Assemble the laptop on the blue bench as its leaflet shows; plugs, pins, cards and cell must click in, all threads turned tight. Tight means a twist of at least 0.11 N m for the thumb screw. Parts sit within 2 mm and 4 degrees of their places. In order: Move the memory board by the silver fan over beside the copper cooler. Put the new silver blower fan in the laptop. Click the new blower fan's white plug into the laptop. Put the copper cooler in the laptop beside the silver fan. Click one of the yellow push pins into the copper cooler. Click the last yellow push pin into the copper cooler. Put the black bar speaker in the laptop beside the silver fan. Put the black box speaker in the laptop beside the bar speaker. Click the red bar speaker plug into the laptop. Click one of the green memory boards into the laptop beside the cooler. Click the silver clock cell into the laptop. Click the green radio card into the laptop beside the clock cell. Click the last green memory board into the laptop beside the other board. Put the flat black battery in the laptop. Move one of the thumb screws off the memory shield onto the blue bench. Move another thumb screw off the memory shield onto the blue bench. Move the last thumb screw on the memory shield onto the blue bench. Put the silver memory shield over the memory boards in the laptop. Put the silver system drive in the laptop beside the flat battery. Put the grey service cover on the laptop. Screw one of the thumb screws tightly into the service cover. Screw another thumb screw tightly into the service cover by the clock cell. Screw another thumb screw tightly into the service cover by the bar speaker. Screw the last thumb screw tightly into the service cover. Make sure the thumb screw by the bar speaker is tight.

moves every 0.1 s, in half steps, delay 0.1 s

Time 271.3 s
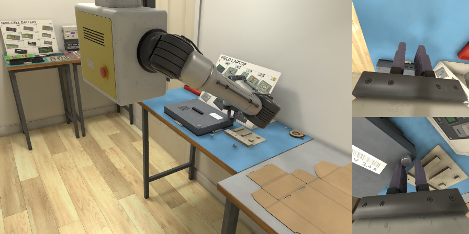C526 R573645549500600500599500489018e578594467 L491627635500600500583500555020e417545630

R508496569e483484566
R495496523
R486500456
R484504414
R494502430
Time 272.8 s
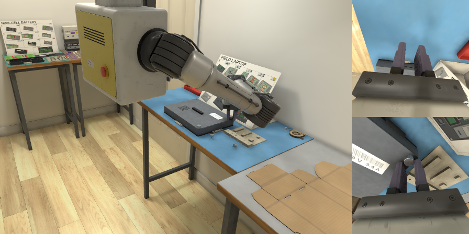C526 R573644548501600500599499489017e577594468 L491627635500600500583500555020e417545630

hold
R496500501
R504500501
R512500509
R517500547
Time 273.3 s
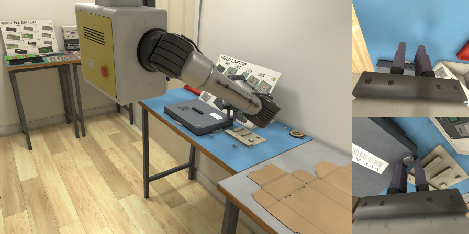C526 R573644548500600500599500489017e577594467 L491627635500600500583500555020e417545630

R515498584
R507496572
R494498525e497494520
R486502454
R488502413
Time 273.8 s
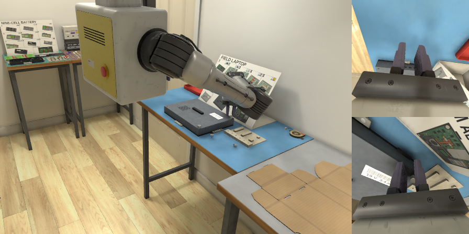C526 R574644560500600500599500489017e574592479 L491627636500600500583500555020e417545630

R495506421
R507504472
R514500546
R515496588
R510494569
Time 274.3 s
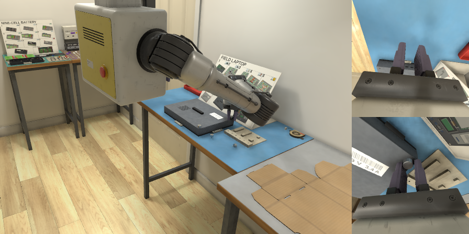C526 R574645553499600499599501490017e577594470 L491627634500600500583500555020e417545630

R499496515
R494502472
R494504464500500500483
R498500482
hold
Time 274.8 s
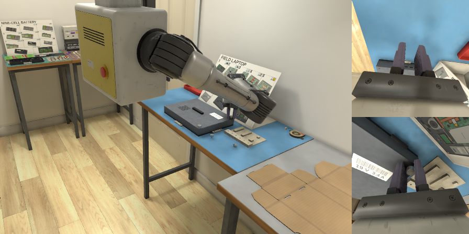C526 R574644554500600500599500489016e576593474 L491627635500600500583500555020e417545630

hold
R498498501500508500500
R498498501500546500500
R498498501500586500500
R498498501500606500500e485520499
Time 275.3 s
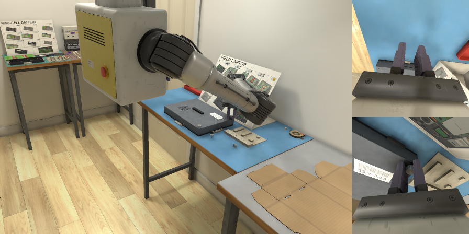C526 R574644554500600500595500468014e576594473 L491627635500600500583500555020e417545630

R498500501500612500500
R501500502501612502500
R500500500501604502500
R500500500500566500500
hold
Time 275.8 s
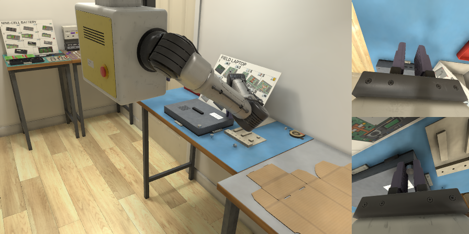C526 R574644554500600500529500404014e571601473 L491627635500600500583500555020e417545630

R500500500500506500500
hold
hold
R500500500500500500510
hold
hold
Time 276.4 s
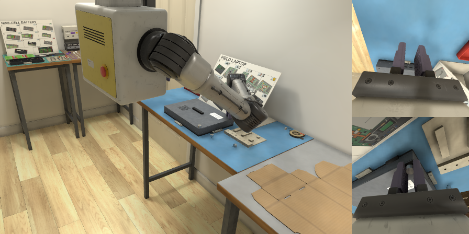C526 R574644554500600500524500403014e570602473 L491627635500600500583500555020e417545630

hold
R500498500
R500486500
R500472500
R502466499
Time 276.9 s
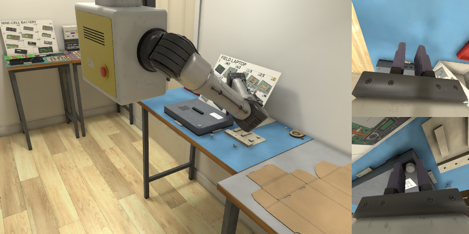C526 R574642554500600500524500403024e570602473 L491627635500600500583500555020e417545630

R502470499e513484502
R500482500
hold
hold
hold
R504478492 L515502471500500500506
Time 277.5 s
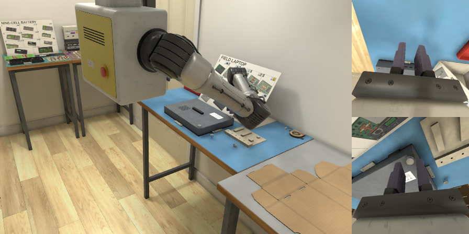C526 R574637554500600500524500403024e572599473 L491627635500600500583500555020e417545630

R509460478 L531506438
R527462444 L546510409
R540480411 L553510394e569502503
R546492392 L556512384e583500500
R549494389 L556510384
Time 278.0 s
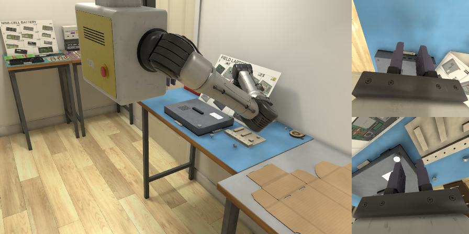C526 R578630544500600500524500403024e577597463 L499629618500600500583500555026e427546631

R549496389 L555510387
R549496389 L555510387
R547496388 L557512386e606518475
R549496387 L557510386e607518468
R549494389 L557510386e609520459
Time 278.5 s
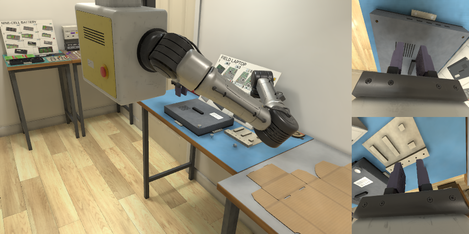C526 R591629514500600500524500403024e580594433 L514632588500600500583500555026e453549628

R548496390 L555512387e606526452
R545494395 L555510387e603524444
R543496402 L557510386e600522436
R535496420 L555510387
R527496439 L555510387
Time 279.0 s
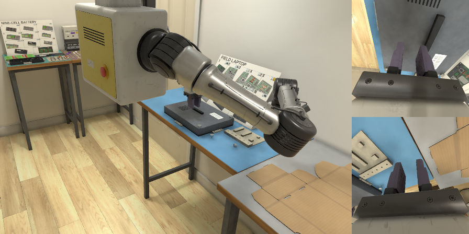C526 R604628485500600500524500403024e578584408 L530634557500600500583500555026e481555614

R514498467 L555510387
L556510389
L551516399e566526413
L542526415e551526422
L525538446e528528448
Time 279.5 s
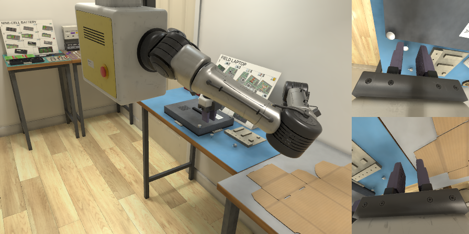C526 R608627477500600500524500403024e576580402 L544638528500600500583500555026e503563592

L512544474e512530468
L502530495e502518489
hold
hold
L501500502
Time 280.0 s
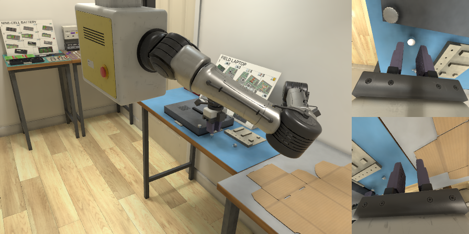C526 R607627477500600500524500403024e576580402 L548645520500600500583500555026e507568583

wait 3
L501500502
R499502498
hold
R500500500
hold
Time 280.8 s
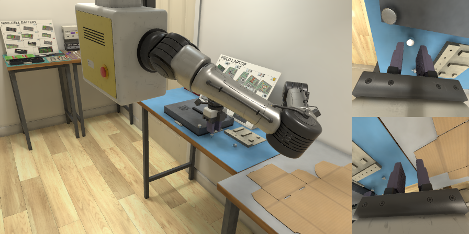C526 R607627477500600500524500403024e576580401 L548645520500600500583500555026e507568584

L499508503
L494520506
L494528506
L497526503
L500522500
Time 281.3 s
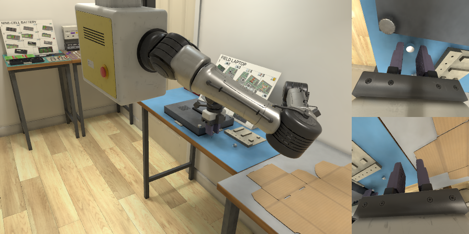C526 R607627477500600500524500403024e576580402 L547650521500600500583500555026e506570584

L500518500
L500512500
hold
hold
L500500500500500500473
hold
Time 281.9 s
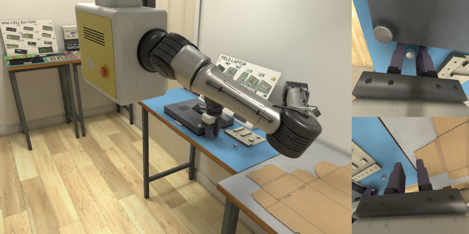C526 R608627477500600500524500403024e576580402 L547653521500600500583500555026e505573583

hold
hold
hold
hold
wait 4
L500474500
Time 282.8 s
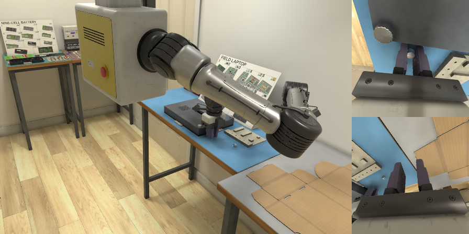C526 R607627477500600500524500403024e576580401 L547653521500600500583500555014e505573583

L498448505500498500500
L485428522500488500500e492450537
L466424542500476500500
L447444566500462500500
L432472584499452503500
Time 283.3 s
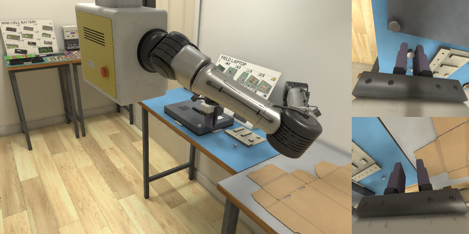C526 R608627477500600500524500403024e576580401 L544639526501600500578499562014e503564591

L422492592499446503500
L423500593500444500500e413492582
L423502593500444500500
L425500593501446502500
L423502593501446502500
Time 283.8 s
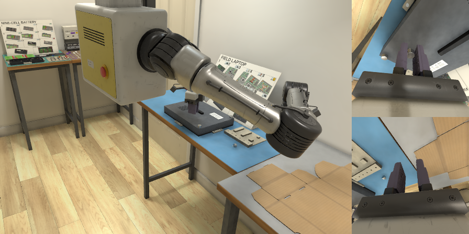C526 R607627477500600500524500403024e576580401 L524635549501600500540500592014e481561613

L423502593501446502500
L425502593500446500500e380490549
L426502590500446500500e380488539
L430504584500450500500e385490528
L439512573501456502500e400496519
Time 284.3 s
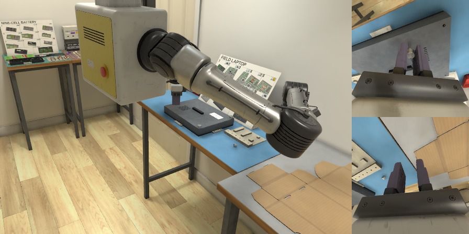C526 R607627477500600500524500403024e576580401 L504636574501600500491500600014e450559628

L460526548501472502500e439506507
L481536524500486500500e473512501
L496524508e495512498
L501508502
hold
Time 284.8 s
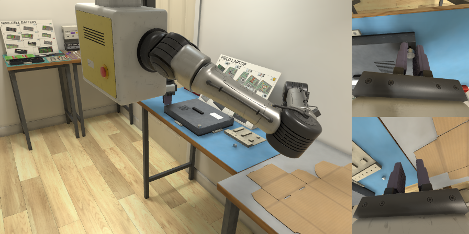C526 R608627477500600500524500403024e576580401 L495642585500600500468500595014e435561630

L500500500
hold
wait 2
L501498497
hold
L502500499
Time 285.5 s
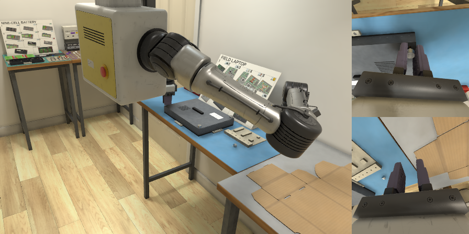C526 R607627477500600500524500403024e576580402 L495642585500600500469500595014e435561630

hold
hold
L500504500502498499500
L500510500501498497500
L500512500
L501510502
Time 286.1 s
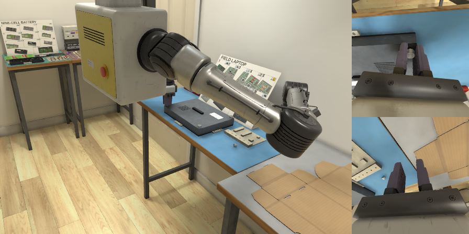C526 R608627477500600500524500403024e576580402 L495643585501600500468500595014e436562629

hold
hold
hold
L501502502502544499500
L501504502502590499500e514478503
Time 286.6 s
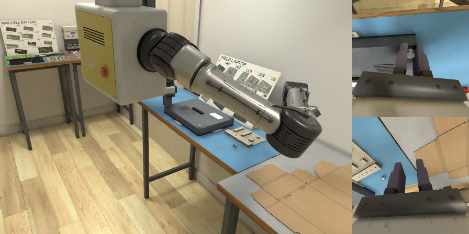C526 R607627477500600500524500403024e576580402 L495644585501600500471500596014e436562629

L501504502500610500500
L501504502500612500500
L501504502500612500500e521478499
L501504502500604500510
L501504502502566499503e504496501
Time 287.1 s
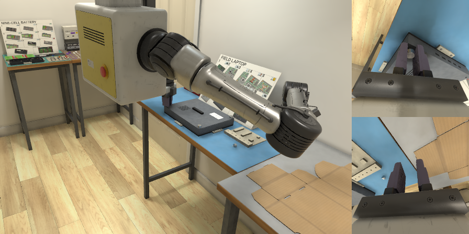C526 R607627477500600500524500403024e576580402 L495644585501600499564500577014e440556630

L499504504
L485504518500504500500
L473504531
L475502524
L492500501
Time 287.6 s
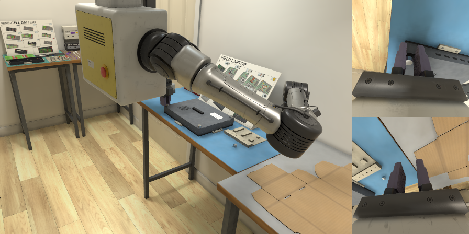C526 R607627477500600500524500403024e576580401 L491645589501600499578500563017e436555630

L526500461
L555498434
L549500446e572510487
L523500487
L479500542
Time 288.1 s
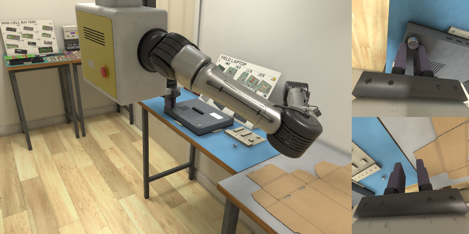C526 R608627476500600500524500403024e576580402 L499645580501600499578500563017e446557629

L449500571
L453500557
L478500514
L522498460
L550500431e583514487
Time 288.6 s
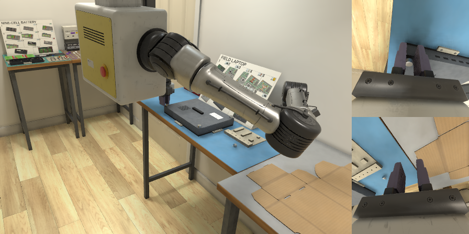C526 R607627478500600500524500403024e576580402 L492644589501600499578500563018e435555630

L547500447
L522500490
L479500542
L448500569
L454500557
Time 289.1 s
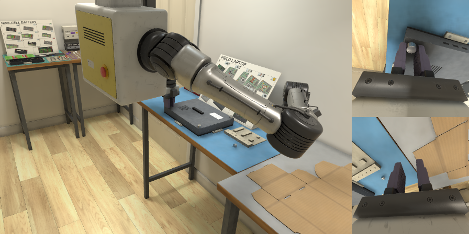C526 R608627476500600500524500403024e576580401 L496645585501600498578500563018e443556629

L479500514
L520500461
L550500431e583514487
L547500447e571506490
L523500487
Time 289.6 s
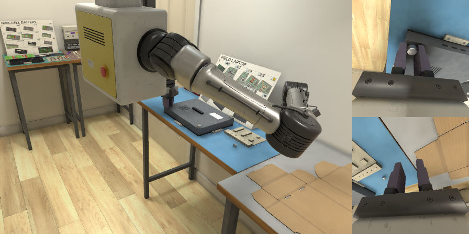C526 R608627477500600500524500403024e576580402 L498644581501600499578500563017e442557629

L479500542
L448500569
L452500555
L479500514
L522500460
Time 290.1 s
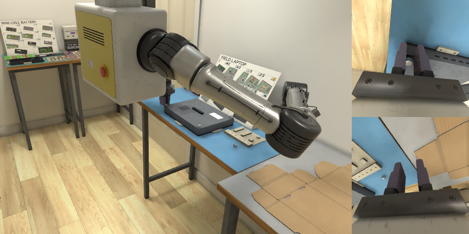C526 R607628477500600500524500403024e576580401 L491644590501600499578500563017e435555630

L550500431e584512487
L545500448e570510488
L521500488e524500496
L478500540
L450500569
